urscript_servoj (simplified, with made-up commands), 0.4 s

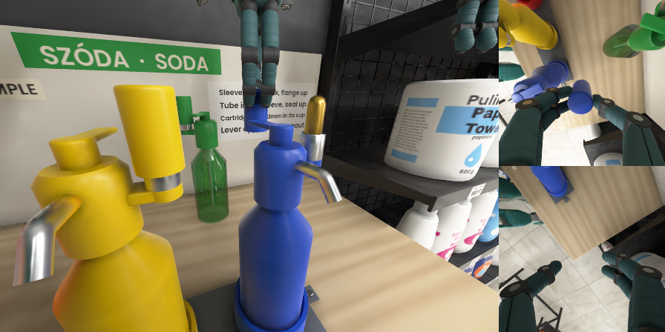R joints 104 81 -66 105 111 -102 60, 426 -281 367, 0 1 -100, 98 -18 0, 59, tips 0 -39 145, 12 38 147, -12 37 147. L joints 125 34 -96 80 -60 80 67, 476 -13 299, 0 0 -100, 100 3 0, 25, tips 0 21 144, 12 -21 146, -12 -20 146. Torso joints 471. Base. Camera 200 -1 300, 93 -1 -37, -1 -100 0
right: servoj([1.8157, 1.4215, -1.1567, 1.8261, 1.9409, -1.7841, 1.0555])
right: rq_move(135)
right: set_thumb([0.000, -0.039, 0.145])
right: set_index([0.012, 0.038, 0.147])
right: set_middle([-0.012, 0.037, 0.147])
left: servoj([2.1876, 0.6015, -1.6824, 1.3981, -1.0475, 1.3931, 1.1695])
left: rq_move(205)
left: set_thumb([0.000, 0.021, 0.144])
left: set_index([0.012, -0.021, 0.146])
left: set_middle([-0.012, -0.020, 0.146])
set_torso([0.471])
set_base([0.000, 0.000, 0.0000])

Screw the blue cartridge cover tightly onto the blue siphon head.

right: rq_move(134)
right: set_index([0.012, 0.037, 0.147])
right: set_middle([-0.012, 0.038, 0.147])
left: servoj([2.3625, 0.5255, -1.6965, 1.3558, -0.8896, 1.4436, 1.7987])
left: rq_move(235)
left: set_thumb([0.000, 0.000, 0.135])
left: set_index([0.012, -0.001, 0.139])
left: set_middle([-0.012, -0.003, 0.140])
